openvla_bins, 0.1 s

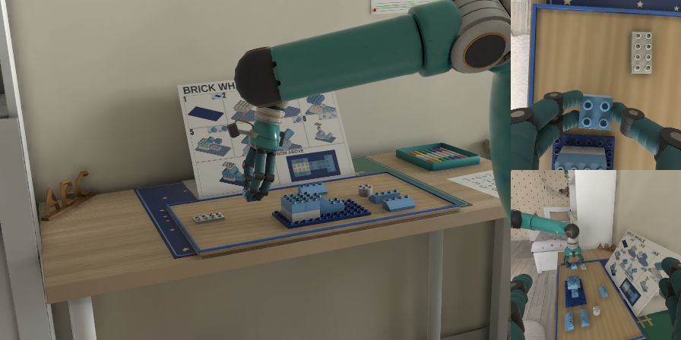R 513 -315 1432, -98 19 -3, -9 -32 94, 126, tips 0 -75 146, 12 74 147, -12 74 147. L -8 41 1349, -23 96 17, -33 -24 91, 25, tips 0 22 144, 12 -21 146, -12 -21 146. Base. Camera 1228, -5 -96 -27

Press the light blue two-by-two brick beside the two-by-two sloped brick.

128 128 128 128 128 128 255 128 128 128 128 128 128 128 128 128 149 123 133 128 129 128 21 128 128 128 128 128 128 128 128 128 128 128 128
